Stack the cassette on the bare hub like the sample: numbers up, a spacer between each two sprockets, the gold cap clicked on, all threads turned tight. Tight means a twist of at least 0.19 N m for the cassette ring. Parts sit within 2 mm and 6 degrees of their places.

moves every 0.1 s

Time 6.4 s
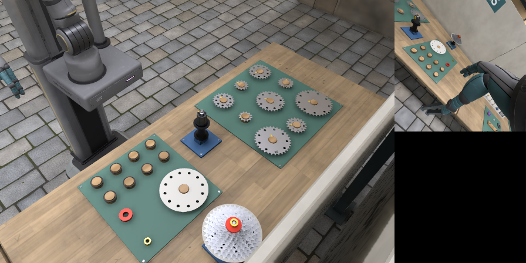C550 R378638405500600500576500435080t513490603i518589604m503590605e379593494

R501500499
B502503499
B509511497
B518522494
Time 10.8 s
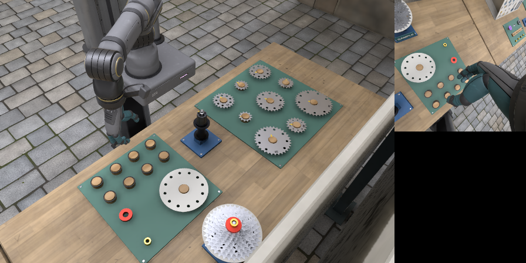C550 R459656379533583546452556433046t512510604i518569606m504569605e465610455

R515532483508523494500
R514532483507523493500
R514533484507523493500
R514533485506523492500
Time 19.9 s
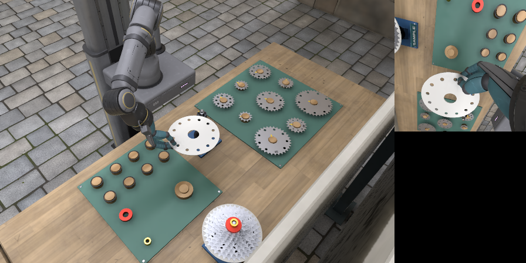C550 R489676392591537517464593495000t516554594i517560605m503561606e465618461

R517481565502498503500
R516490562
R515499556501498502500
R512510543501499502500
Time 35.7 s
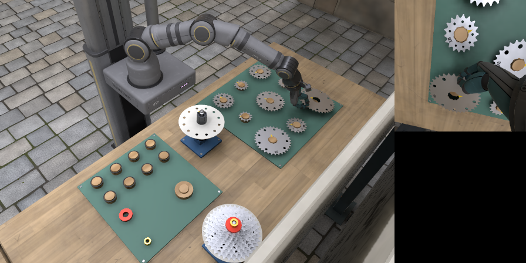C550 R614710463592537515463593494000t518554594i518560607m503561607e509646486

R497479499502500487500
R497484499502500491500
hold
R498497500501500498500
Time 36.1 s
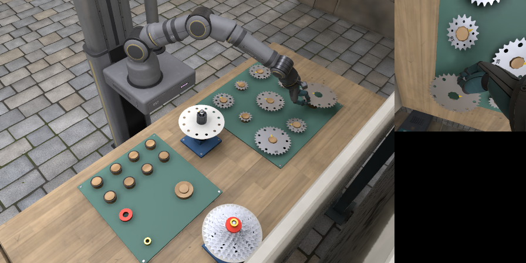C550 R613705464595528515472596495000t518554594i518560607m503561607e506640484

R499498499
hold
hold
R498491499
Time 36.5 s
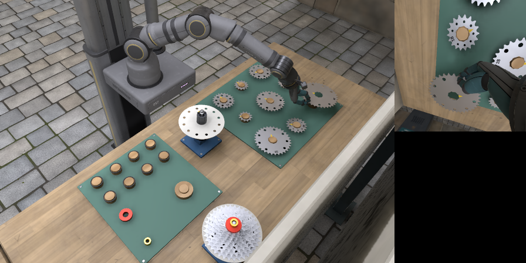C550 R613705463595528515473596495000t518554594i518560607m503561607e506639484

R496483498
R487472495501501499500
R476465491501503499500
R461461486501504499500
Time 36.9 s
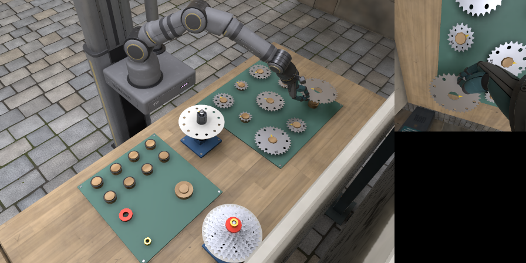C550 R608696462595527514473596496000t518554594i518561607m503561607e502633484

R450462483500505499500
R441465480500506499500
R437470479500507500500
R434473478501507500500
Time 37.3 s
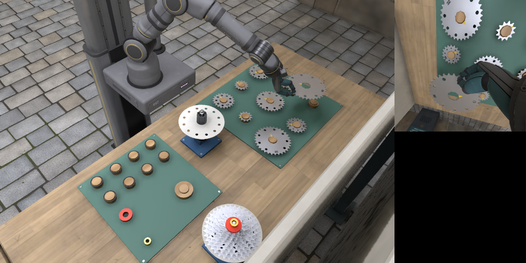C550 R590685455596527507474596498000t518554594i518560607m503561607e488618486

R433477477501507500500
R432479477501507499500
R432481476501507499500
R431483476501507499500
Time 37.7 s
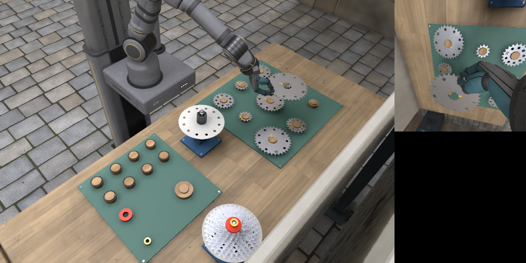C550 R568678448597526500474597501000t518554594i518560607m503561607e471608488

R431484476501507500500
R431486476500507500500
R431487476500507500500
R431489476500507499500
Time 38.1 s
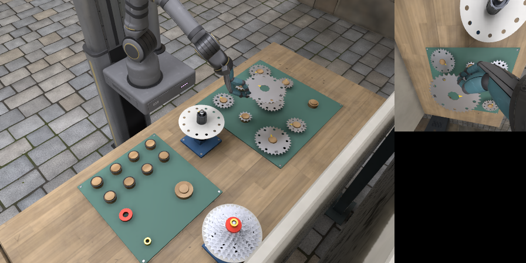C550 R545674440596525492475597503000t518554594i518561607m503561607e456604493

R431491476501507499500
R431492475501507499500
R430494475501507500500
R430496475501507500500
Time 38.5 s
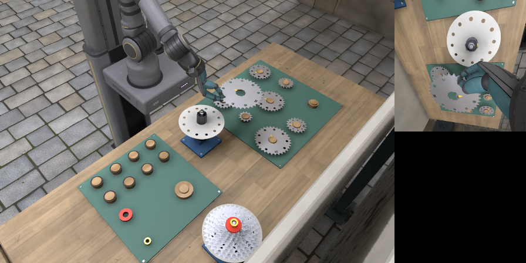C550 R523671432596525485476597505000t518554594i518561607m503561607e444604499

R430498475501507500500
R433502476500506499500
R437506477500506499500e487502506
R448511481
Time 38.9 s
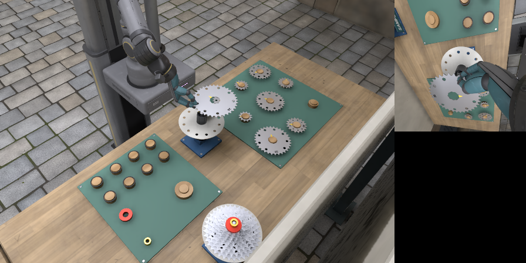C550 R501672425595524478477597507000t518554594i518561607m503561607e438605503

R460515485500503500500
R476518490
R488519494
R496518497
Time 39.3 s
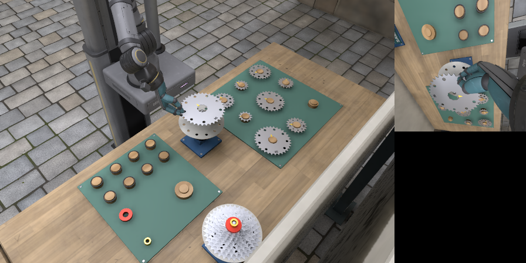C550 R493678422594524476477597507000t518554594i518561607m503561607e438605501

R499516499
R500511499
hold
hold
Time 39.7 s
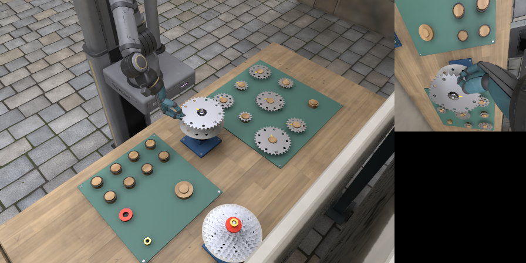C550 R493682422594524476477597507000t518554594i518561607m503561607e440604499

R500500500
hold
hold
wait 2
R502500500
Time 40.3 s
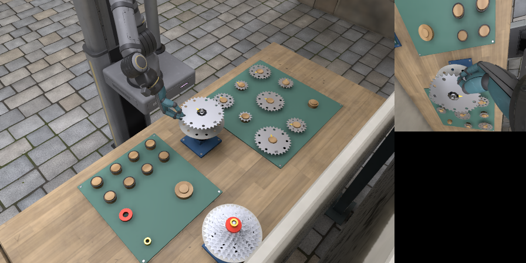C550 R493682422594524476477597507000t518554594i518561607m503561607e440604499

hold
hold
hold
hold
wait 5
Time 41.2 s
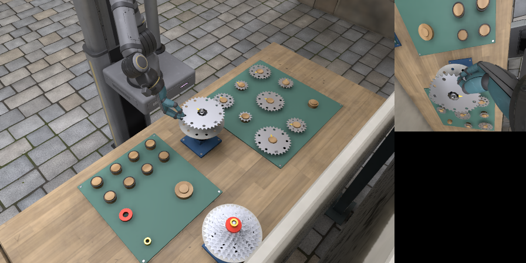C550 R493682422594524476477597507000t518554594i518561607m503561607e440604499

R501498500499500504500
R502497500498499508500
R502496500497499510500
R502497499497499509500
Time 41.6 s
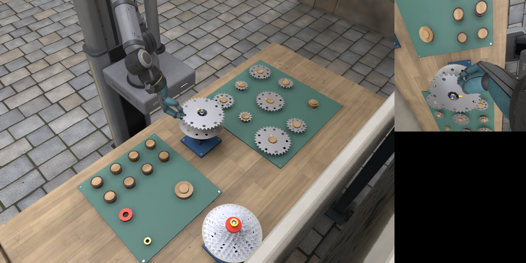C550 R494682422592530476470595505000t518554594i518561607m503561607e439604500

hold
hold
R499500499500500500500
R498501499501500498500
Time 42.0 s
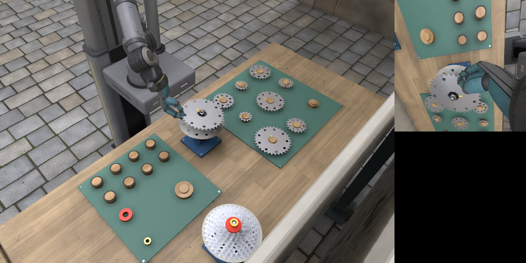C550 R494681422591534476465594503000t518554594i518561607m503561607e439604501

R497503499502500495500
R497505499502500492500
R498507499502500491500
R498506499502500491500
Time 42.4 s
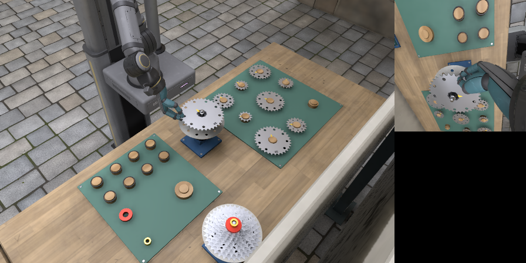C550 R493683422593527477473596505000t518554594i518560607m503561607e440604499

R499504499
R499502499
hold
hold
hold
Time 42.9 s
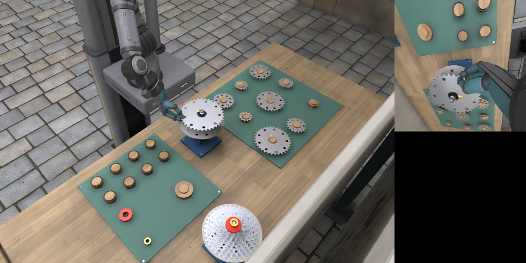C550 R493684422594524477477597506000t518554594i518560607m503561607e441604498

hold
hold
R500500499500500499500
hold
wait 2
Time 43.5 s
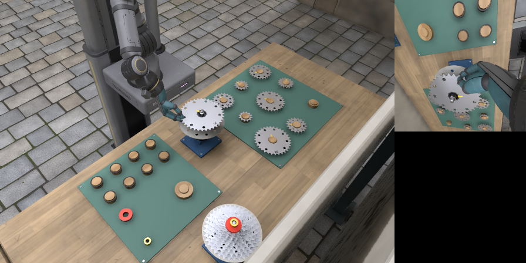C550 R493684422594524477477597506000t518554594i518560607m503561607e441604497

R500501500500501500500
R501503500500501501500
R501505500499501504500
R502506500498500507500
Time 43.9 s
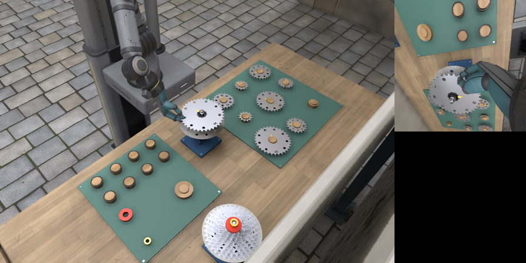C550 R493685422594525476476597506000t518554594i518560607m503561607e441604497

R502505500498500509500
R502504500498500509500
hold
R501501499499500504500
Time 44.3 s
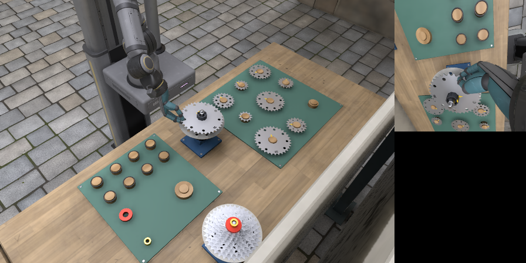C550 R493687422591533476467594504000t518554594i518560607m503561607e441604498

hold
hold
hold
hold
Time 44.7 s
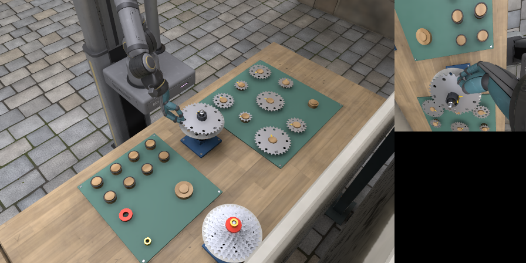C550 R494687422590535476465594503000t518554594i518560607m503561607e442604498

Rt496480510i500499500m500499500
Rt494468512i500499500m500499500
Rt494467511i500501500m500499500
Ri500501500m500501500
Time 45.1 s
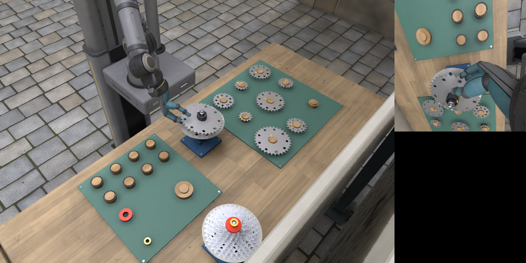C550 R494687422591535476465594503018t513529605i518560607m503561607e442604498

Rt500499500m500500499
Rt501509499i500499500m500499500
Rt502512498m500499500
hold
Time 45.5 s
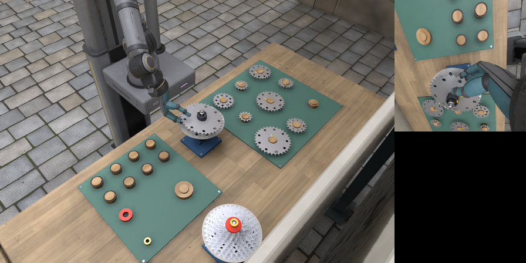C550 R494687422591535476465594503018t513530605i518561607m503561607e442604498

hold
R500501499503501507500
R500502498506501515500
R499502497508501521500
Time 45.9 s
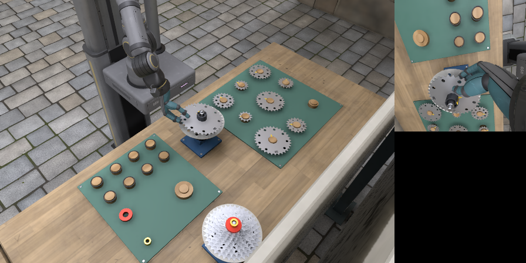C550 R493687422588541476460591506014t513534604i518560607m503561607e443604498

R498503497509501524500
R495503497509501525500
R493504497509501525500
R492503497508500525500
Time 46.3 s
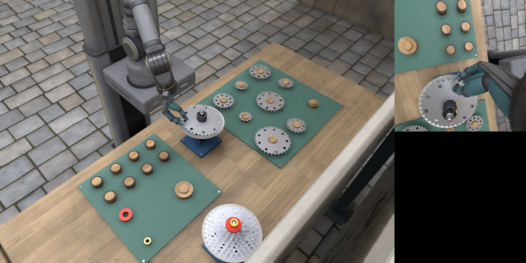C550 R491690421571568482434574516014t513534604i518560607m503561607e448604494

R492502497507500525500
R495502497506500525500
R497504498506500525500
R501504498506500525500
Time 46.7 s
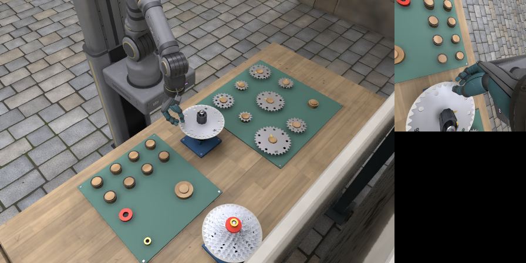C550 R489691421552584487418554520014t513534604i518560607m503561607e455605488

R504504498506500524500t500501500
R504502498505500519500
R502501499503500514500
R497496499
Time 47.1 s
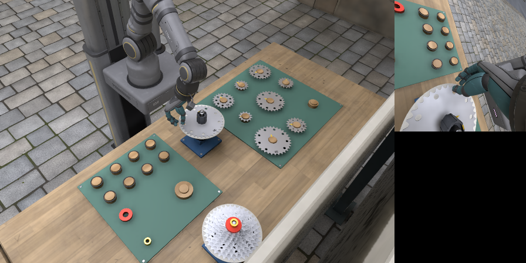C550 R489692421530595492408531523013t513535604i518560607m503561607e464607483

R494493500
R494492500
hold
R498498499
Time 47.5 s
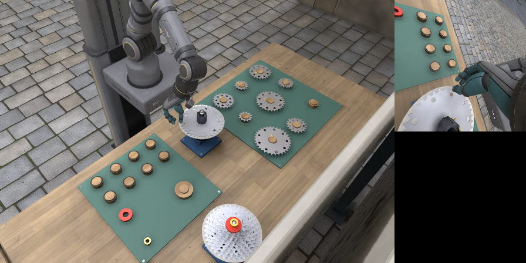C550 R487690421529596492407530523013t513535604i518560607m503561607e463607483

hold
hold
hold
R499495498501501501500t499488500i500496498m500496498
R496490495501501502500t499482500i500501498m500501498
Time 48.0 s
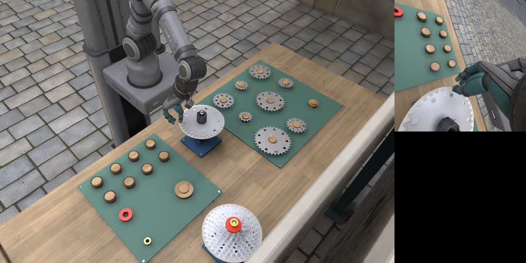C550 R487690421529596493407530523013t513535604i518560607m503560607e463607483

R490490487501502504500t499478500i500508499m500507499
R484495479502502507500t500481500i500513500m500513500
R478509472503504510500
R475522468504505512500
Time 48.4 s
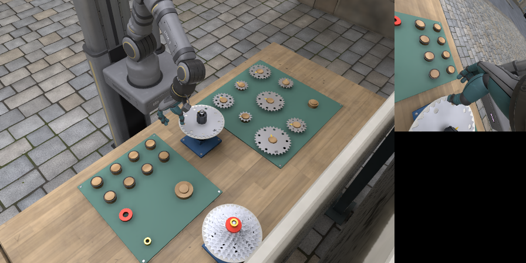C550 R483688415522597494406523526046t513510605i518569606m503569605e466609479

R477537469504506514500t500497500
R480545474504506514500
R486548482504505513500
R491544489503504511500
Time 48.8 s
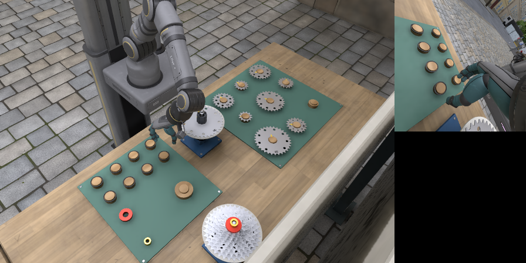C550 R475701406506600498406507533051t513507605i518570605m503571605e475618467

R496535494502503508500
R498525497
R499515499
R499507500500500501500
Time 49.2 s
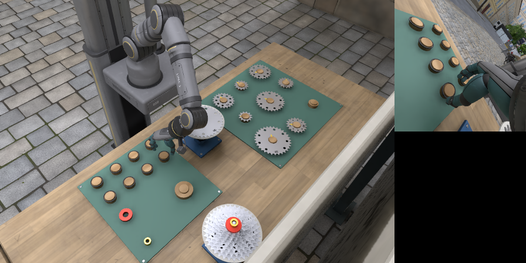C550 R474711405499600500407499536051t513507605i518570605m503571605e480624462

hold
hold
hold
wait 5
R500504499
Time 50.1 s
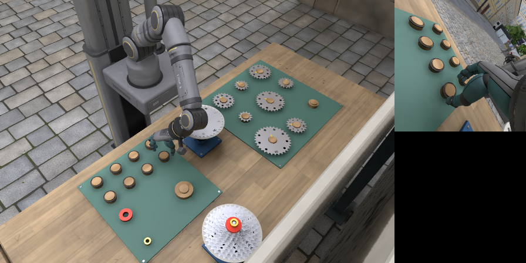C550 R474712405499600500407499536051t513507605i518570605m503571605e480624462

R500509499
R500514499
R500516500
R500515500
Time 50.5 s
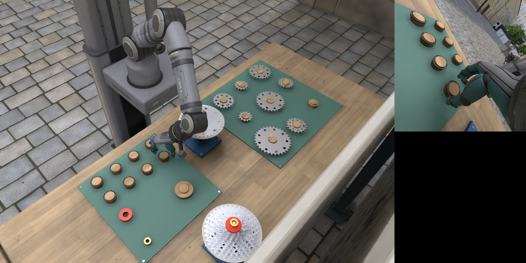C550 R474716405499600500407499536051t513507605i518570605m503571605e481626461

R500513500
R500509500
R500505500
hold
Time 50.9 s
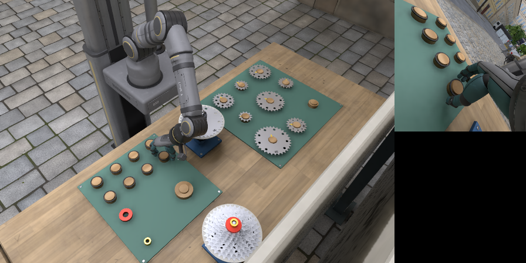C550 R474719405499600500407499536051t513507605i518570605m503571605e482628460

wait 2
Rt500503500i500497500m500497500
Rt500505500i500495500m500495500
Rt500505500m500495500
Rt500505500i500496500m500495500
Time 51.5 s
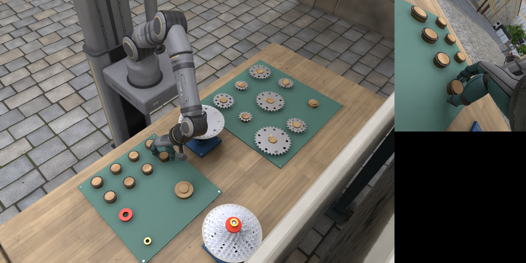C550 R474719405499600500407499536043t513511605i518567605m503567605e482628460

Rm500499500
Rt500507499i499495499m500498499
Rt500501500i500499500m500499500
R500496499t500504500i500496500m500498500
